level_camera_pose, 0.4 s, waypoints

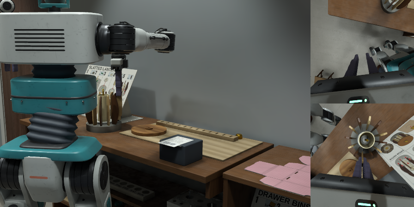R -171 307 1820, 1 100 -1, 8 1 100, 5. L -613 174 1659, 0 100 0, 92 0 -39, 30. Base. Camera 482, 0 19 98, 100 0 0
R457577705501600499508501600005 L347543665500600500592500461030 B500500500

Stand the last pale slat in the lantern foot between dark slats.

R454578706500600500508500600000
